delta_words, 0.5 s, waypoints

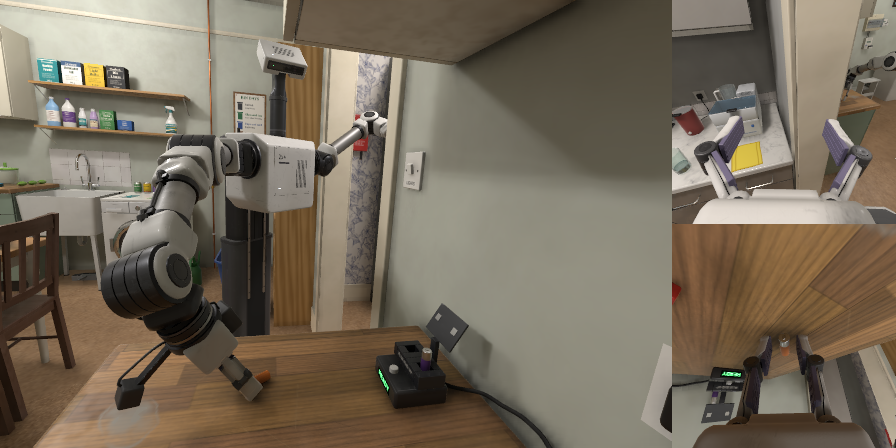R -122 326 398, 36 86 37, -71 0 70, 32. L 337 -63 1149, 1 7 -100, -99 12 0, 96. Camera 1257, 1 20 98, 100 -5 0

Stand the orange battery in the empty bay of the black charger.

R right 1 close 32 L right 0 tipaway 0
